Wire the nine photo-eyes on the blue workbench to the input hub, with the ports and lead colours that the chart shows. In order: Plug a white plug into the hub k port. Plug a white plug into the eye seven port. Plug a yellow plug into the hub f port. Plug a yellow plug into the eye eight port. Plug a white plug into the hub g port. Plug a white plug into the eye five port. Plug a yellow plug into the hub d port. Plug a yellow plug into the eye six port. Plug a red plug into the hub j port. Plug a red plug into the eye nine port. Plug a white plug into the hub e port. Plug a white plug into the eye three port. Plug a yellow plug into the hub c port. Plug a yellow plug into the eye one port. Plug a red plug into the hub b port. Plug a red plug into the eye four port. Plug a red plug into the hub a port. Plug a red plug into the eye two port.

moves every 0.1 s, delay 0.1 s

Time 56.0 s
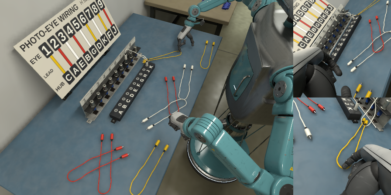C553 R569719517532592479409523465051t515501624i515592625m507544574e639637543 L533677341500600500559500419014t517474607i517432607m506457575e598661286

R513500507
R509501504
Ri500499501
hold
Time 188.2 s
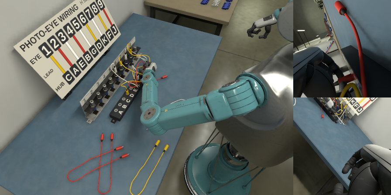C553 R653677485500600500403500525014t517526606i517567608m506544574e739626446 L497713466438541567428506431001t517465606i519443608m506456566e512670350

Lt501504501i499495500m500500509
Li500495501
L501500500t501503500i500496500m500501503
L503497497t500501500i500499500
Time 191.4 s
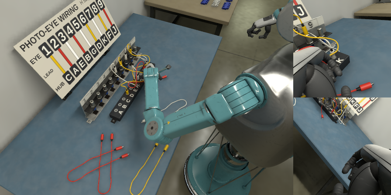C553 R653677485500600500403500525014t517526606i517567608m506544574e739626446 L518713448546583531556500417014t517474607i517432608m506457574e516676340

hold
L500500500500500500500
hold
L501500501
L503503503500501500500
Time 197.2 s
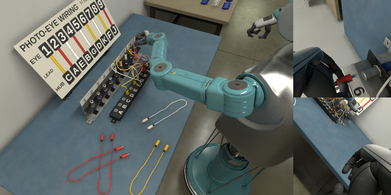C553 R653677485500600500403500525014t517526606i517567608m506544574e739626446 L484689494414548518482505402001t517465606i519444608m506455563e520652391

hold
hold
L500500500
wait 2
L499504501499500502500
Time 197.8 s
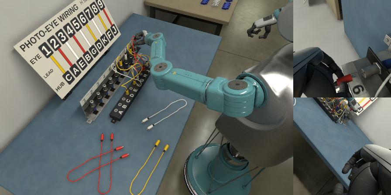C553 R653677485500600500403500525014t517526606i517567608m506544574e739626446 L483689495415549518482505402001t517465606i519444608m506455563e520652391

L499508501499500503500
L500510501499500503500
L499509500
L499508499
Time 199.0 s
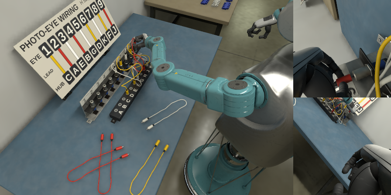C553 R653677485500600500403500525014t517526606i517567608m506544574e739626446 L482694495413545518481504402001t517465606i519443608m506455563e523654392

L499510498
L499511498
L498513498
L498514498
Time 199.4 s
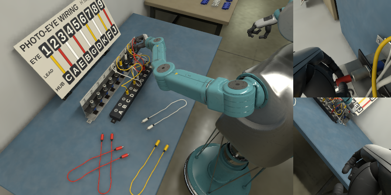C553 R653677485500600500403500525014t517526606i517567608m506544574e739626446 L482695495413545518481504402001t516465605i519443608m506455563e523655393

hold
hold
L499507498
L499505499
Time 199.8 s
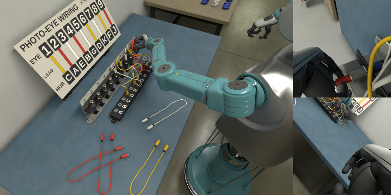C553 R653677485500600500403500525014t517526606i517567608m506544574e739626446 L482696495413545518481504402001t516465605i519443608m506455563e523655393

L499503500
L500502500
hold
hold
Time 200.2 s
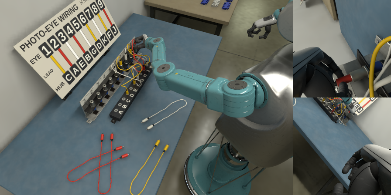C553 R653677485500600500403500525014t517526606i517567608m506544574e739626446 L482695495413546518482503402001t517465606i519444608m506455563e523655393

L500500500
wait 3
Lt503488494i503513493
Lt500498499i500503499
Lt500501500i500499500
Lt500501500
L499501501t500502500i500499499
Lt500503499i500498499
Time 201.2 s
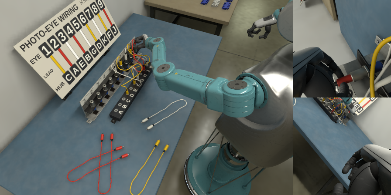C553 R653677485500600500403500525014t517526606i517567608m506544574e739626446 L482695495413546518482503402004t517467606i518441608m506455563e523655393

Lt500503500
Lt500502500
L502500499i500497500m500501502
L506498498t501499500m500501506
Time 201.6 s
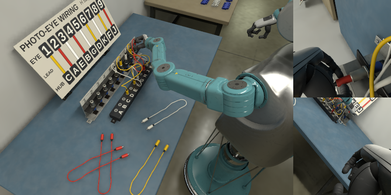C553 R653677485500600500403500525014t517526606i517567608m506544574e739626446 L482695495413546518482503402008t517470606i518440607m506455563e523655393

L511495497t500501500i499496500
L520489496t500501500m500500506
L528483493t500503500i499496500m500500506
L532479489500500498500
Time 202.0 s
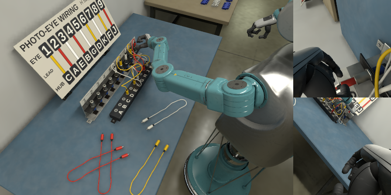C553 R653677485500600500403500525014t517526606i517567608m506544574e739626446 L489692493413545518481503402010t517471606i518435607m506456570e520655390

L530479482499501494500t500502500
L522483469497501488500m500500501
L514488457495502482500e472489466
L509491450495502479500e471487459
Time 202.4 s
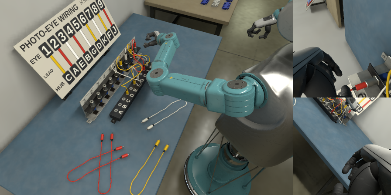C553 R653677485500600500403500525014t517526606i517567608m506544574e739626446 L501684483420557518480503402014t517473606i517433607m506456574e511652379

L507492448495502478500
L507493447494502479500
L506493447494502480500
L506494447494501480500
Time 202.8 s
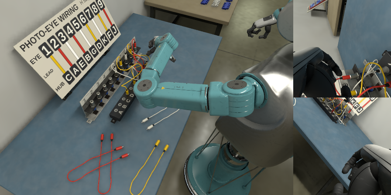C553 R653677485500600500403500525014t517526606i517567608m506544574e739626446 L505682460441579516477502403014t517473606i517433607m506457574e502647359

L506495447494501480500
L506494447494502480500
L506494447494502480500
L506495447494501481500
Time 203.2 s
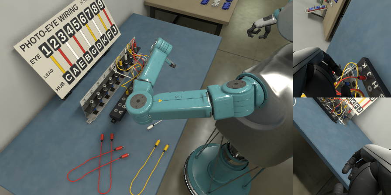C553 R653677485500600500403500525014t517526606i517567608m506544574e739626446 L509680437466594510475501403014t517473606i517433607m506457574e498640338

L506495448495501482500
L506495448495501482500
L505495453495501485500
L504496465496500489500
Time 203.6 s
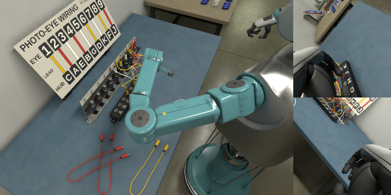C553 R653677485500600500403500525014t517526606i517567608m506544574e739626446 L513678414491600503473500404014t517473606i517433607m506457574e502629317

L502497479498500492500
L500498491
hold
hold
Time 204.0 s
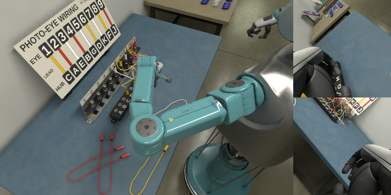C553 R653677485500600500403500525014t517526606i517567608m506544574e739626446 L514677406500600501473501404014t517473606i517433607m506457574e504626312

hold
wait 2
L499500499
hold
hold
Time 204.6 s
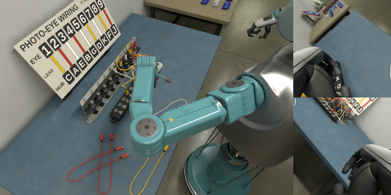C553 R653677485500600500403500525014t517526606i517567608m506544574e739626446 L514677406500600501473500404014t517473606i517433607m506457574e504626312

hold
B500501502
B500504510
B500509523
B500514536
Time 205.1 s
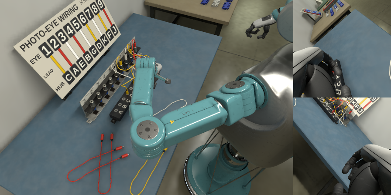C553 R647677485500600500402500522014t517526606i517567608m506544574e734626449 L511677401500600500476500403014t517473606i517433607m506457574e504626306

B500518548
B500522557
B500525564
B500527570
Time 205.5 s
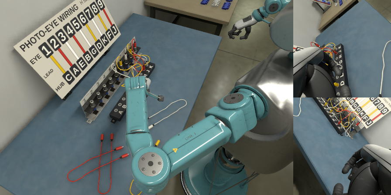C553 R617677481500600500400500505014t517526606i517567608m506544574e710626460 L498677375500600500493500400014t517473606i517433607m506457574e507626280

B499528572
B499528572
L501500500 B500526569
B500524564
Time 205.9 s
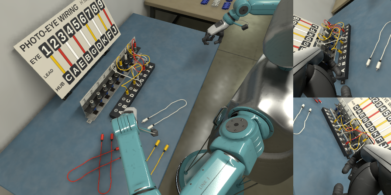C553 R581677468500600500402500482014t517526606i517567608m506544574e675626469 L487677337500600501516501401014t517473606i517433607m506457574e518626248

B500521556
B500518546
B500514535
B500509523
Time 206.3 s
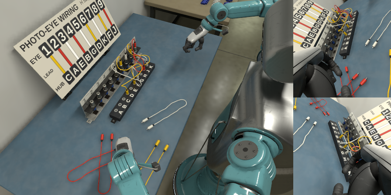C553 R558677455500600500405500468014t517526606i517567608m506544574e652626470 L486677312500600501530501405014t517473606i517433607m506457574e529626228

B500503510
hold
hold
hold
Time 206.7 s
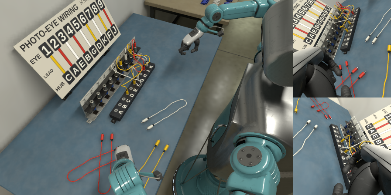C553 R556677453500600500406500466014t517526606i517567608m506544574e649626470 L486677310500600500532500405014t517473606i517433607m506457574e531626226

hold
hold
hold
R496503494498504499500
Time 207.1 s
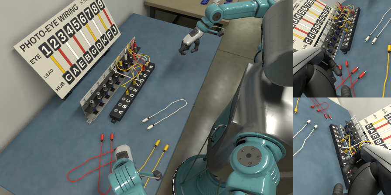C553 R556677453500600500406500466014t517526606i517567608m506544574e649626470 L486677309500600500532500405014t517473606i517433607m506457574e531626226

R490508487496510499500
R483514478492516498500
R478518471490521498500
R475519466489524499500
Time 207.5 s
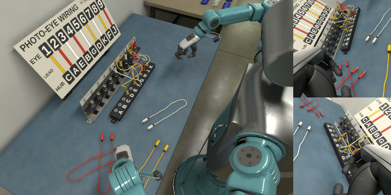C553 R549683444502599489401501488014t517526606i517567608m506544574e642633471 L486677309500600500532500405014t517473606i517433607m506457574e531626226

R474519464489524501500
R474520463489524502500
R474520462489523502500
R473520462489523503500
